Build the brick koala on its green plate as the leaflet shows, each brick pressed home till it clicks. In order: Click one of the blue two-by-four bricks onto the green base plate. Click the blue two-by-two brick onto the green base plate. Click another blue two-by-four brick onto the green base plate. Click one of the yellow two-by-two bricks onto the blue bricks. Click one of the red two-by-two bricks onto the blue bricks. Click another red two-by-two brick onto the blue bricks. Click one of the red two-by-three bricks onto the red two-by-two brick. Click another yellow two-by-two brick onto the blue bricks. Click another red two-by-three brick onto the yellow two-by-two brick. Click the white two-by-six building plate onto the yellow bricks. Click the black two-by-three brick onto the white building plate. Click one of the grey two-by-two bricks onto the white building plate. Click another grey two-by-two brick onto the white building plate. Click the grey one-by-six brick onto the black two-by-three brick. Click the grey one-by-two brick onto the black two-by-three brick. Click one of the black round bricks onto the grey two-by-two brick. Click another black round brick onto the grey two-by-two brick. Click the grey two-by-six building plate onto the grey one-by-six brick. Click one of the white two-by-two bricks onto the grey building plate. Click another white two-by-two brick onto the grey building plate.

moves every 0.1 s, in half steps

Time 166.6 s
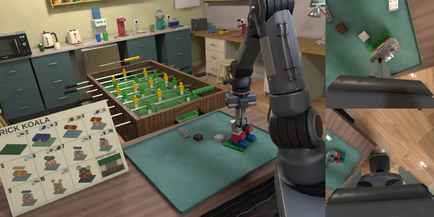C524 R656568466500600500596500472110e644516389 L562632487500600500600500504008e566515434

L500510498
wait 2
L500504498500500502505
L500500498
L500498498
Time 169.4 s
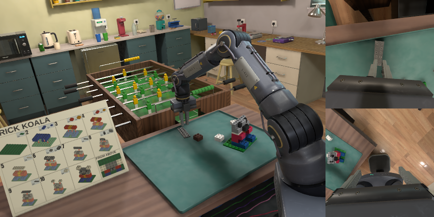C524 R656568467500600500596500472110e645516389 L507647522500600500595500530013e550548472

L486504507
hold
hold
hold
hold
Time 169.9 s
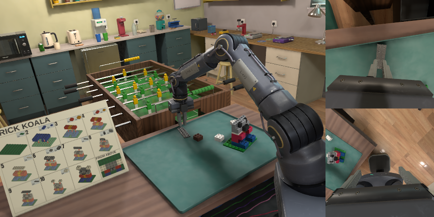C524 R656568466500600500596500472110e645516389 L504648524500600500595500531013e549550473

hold
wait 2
L502506498500500500534
L502514498
L502518498
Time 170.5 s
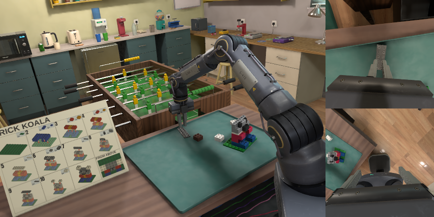C524 R656568466500600500596500472110e645516389 L504650524500600500595500531013e549551474

L503520497
L505520497502502500500
L502518498
L502518498
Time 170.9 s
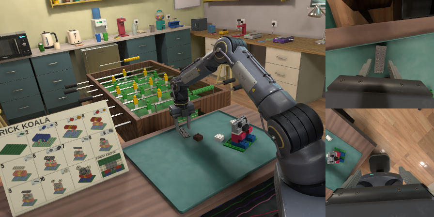C524 R656568466500600500596500472110e645516389 L504655524500600500595500530047e549553475

L503518497
L503518497
L502516498
L500510498
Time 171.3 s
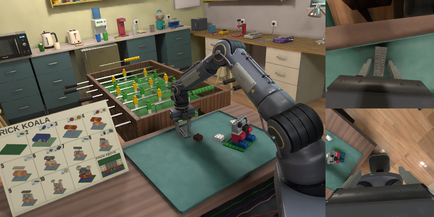C524 R656568466500600500596500472110e645516389 L505659524500600500595500530047e548555476

hold
hold
hold
L502496498500500502460
L502496498500500500460
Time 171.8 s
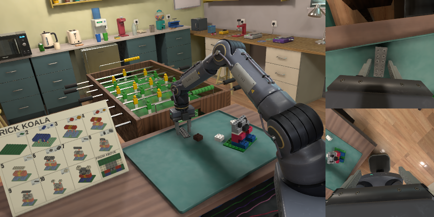C524 R656568466500600500596500472110e645516389 L505659524499600500595500530047e548555476

L503498497500500500460
L501498496
L500498498500500500465
hold
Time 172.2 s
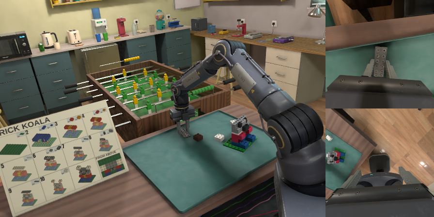C524 R656568466500600500596500472110e645516389 L505659524500600500595500530031e548555476

hold
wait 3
L503476497e511490498
L510454494500502500500
L535440481500512500500
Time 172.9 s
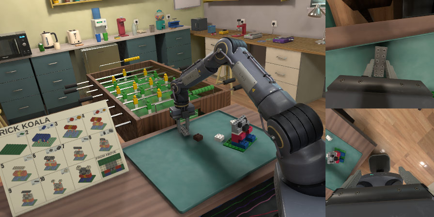C524 R656568467500600500596500472110e645516389 L505655524500600500596500530030e550553475

L558442468500522500500
L569448464500532500500
L567458464500536500500
L565464465498538500500
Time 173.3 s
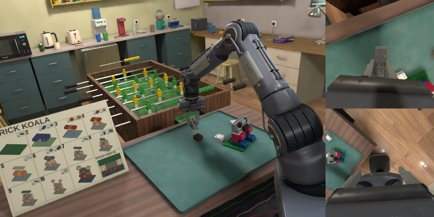C524 R656568466500600500596500472110e645516389 L518645517500600501600500510030e556539467

L565462465500538500500
L565462465500538500500
L563462465500538500500
L565462467498538500500
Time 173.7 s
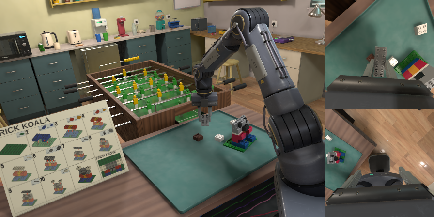C524 R656568466500600500596500472110e644516389 L531637510500600501598500482030e560528456

L565462467498536500500
L565462467500536500500
L565464465500538500500
L567468464500538500500
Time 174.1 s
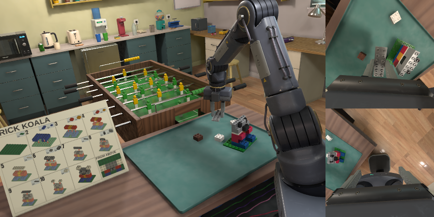C524 R656568466500600500596500472110e644516389 L544630504500600501590500456030e561521445

L567474464500536500500
L572484461500534500500
L572496463498530500500
L562504469498520500500
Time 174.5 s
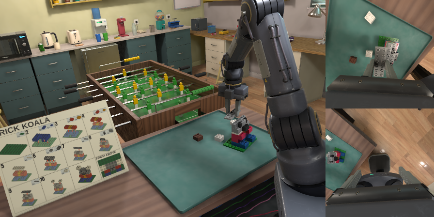C524 R656568466500600500596500472110e644516389 L559627496500600500576500436030e561517437

L544510475500510500500
L524506485
hold
hold
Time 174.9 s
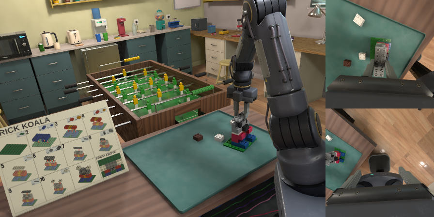C524 R656568466500600500596500472110e644516389 L565628493500600500573500432030e562517435

hold
L500500498
hold
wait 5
L500506498
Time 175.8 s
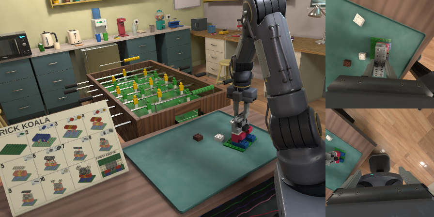C524 R656568466500600500596500472110e644516389 L565628493500600500574500432030e562517436

L500512498e512502513
L500512498
L502506498
hold
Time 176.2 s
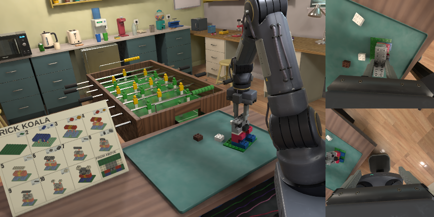C524 R656569466500600500596500472110e644516389 L565631494500600500574500432030e563517438

L501502496
L500510498
L500518498
L500524498
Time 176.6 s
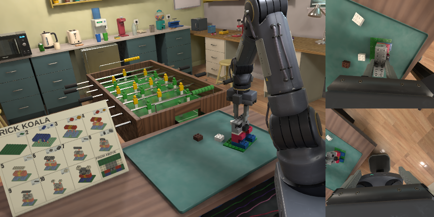C524 R656568466500600500596500472110e644516389 L565632494500600501574501432030e564517438

L500528498
L501526496
L501524496
L501516496
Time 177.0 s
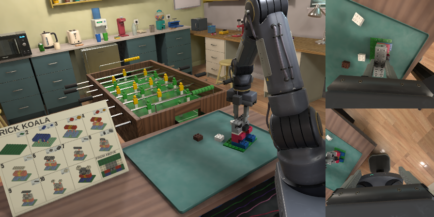C524 R656569466500600500596500472110e644516389 L565632494500600501574501432031e564517439

L501506496
L501504496
hold
hold
hold
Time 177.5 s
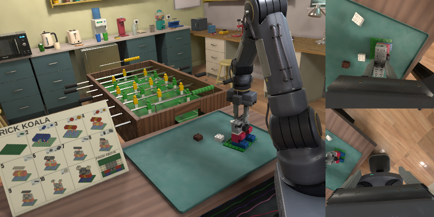C524 R656568466500600500596500472110e644516389 L565632494500600501574501432030e564517438

L500502498498500500517
L502498498
hold
hold
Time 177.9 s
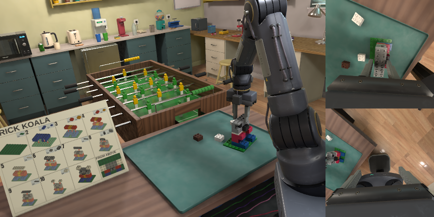C524 R656569467500600500596500472110e644516389 L565632494500600500574500432039e564517439

L501498496
hold
hold
hold
L502480498
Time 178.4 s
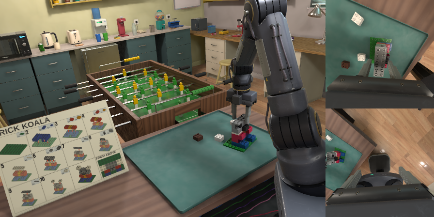C524 R656568466500600500596500472110e644516389 L565632494500600500574500432047e564517438

L501462504500502500500
L502456535500510500500
L506464567500518500500
L507476590500524500500
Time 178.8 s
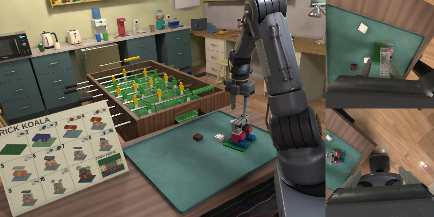C524 R656568466500600500596500472110e644516389 L565624503500600500567500426047e564518439

L508488596500530500500
L506508595500534500500
L506530585502532500500
L505556573502534500500
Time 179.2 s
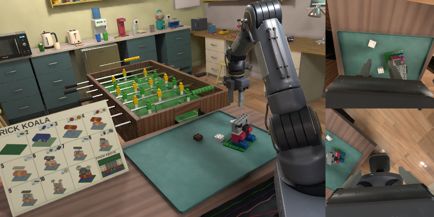C524 R656568466500600500596500472110e644516389 L566627523500600500548500413047e568525454

L504576558502534500500
L503584542502530500500e511556564
L504580529502524500500
L502562519502516500500
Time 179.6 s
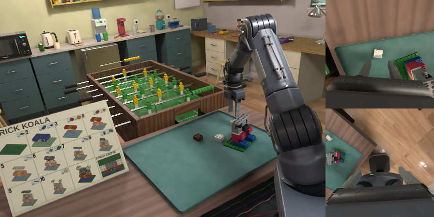C524 R656569467500600500596500472110e644516389 L567642531500600500531500405047e570537468

L501542513
L501518506
L502504500
L502498498500500500500
hold
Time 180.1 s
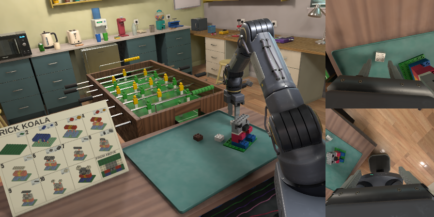C524 R656568466500600500596500472110e644516389 L567648533500600500528500404047e570541471

L500498498
L500500498
L501516496500504500500
L503534497500508500500
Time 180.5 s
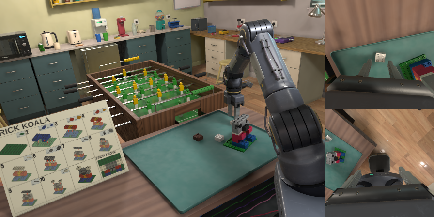C524 R656568466500600500596500472110e644516389 L567651533500600500526500404047e570541472

L503542497
L505538497
L503522497502502500500
hold
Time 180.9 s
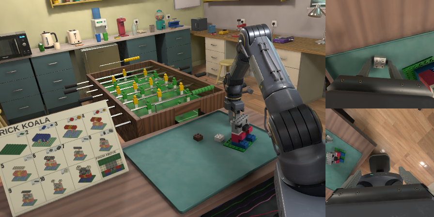C524 R656568467500600500596500472110e644516389 L567657533500600500524500403047e570545475

hold
L500498498
hold
L500498498500500500460
L500498498500500500460
L500498498500500500460
